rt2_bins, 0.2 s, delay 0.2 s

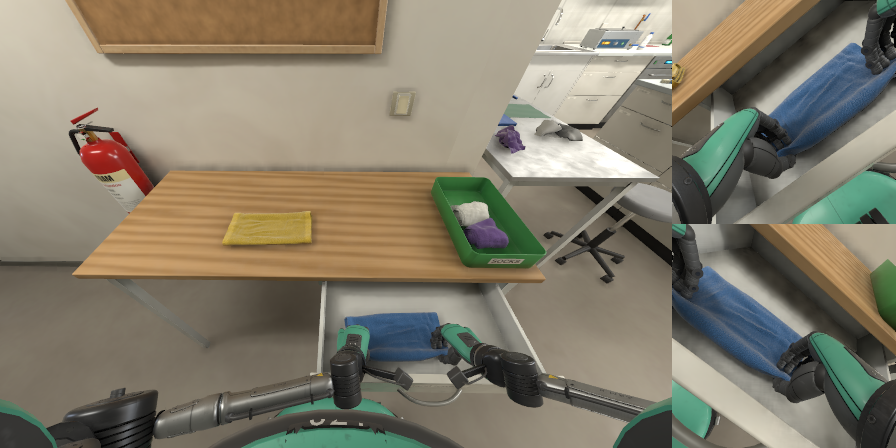R 276 -275 720, -5 10 -99, 99 14 -3, 16, tips 15 32 125, 21 62 126, 4 62 125, -13 62 121, -27 63 109. L 273 -69 720, -5 -11 -99, -99 15 3, 16, tips 15 -31 125, 21 -62 125, 4 -62 125, -12 -62 122, -27 -64 109. Base. Head 0 43. Camera 104 0 1384, 70 0 -72, 0 -100 0

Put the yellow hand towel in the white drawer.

0 125 127 128 127 137 128 199 128 128 128 128 128 128 128 128 128 128 128 128 128 128 128 125 128 129 130 138 128 198 128 127 128 128 128 128 128 128 128 128 128 128 128 128 128 128 128 128 128 128
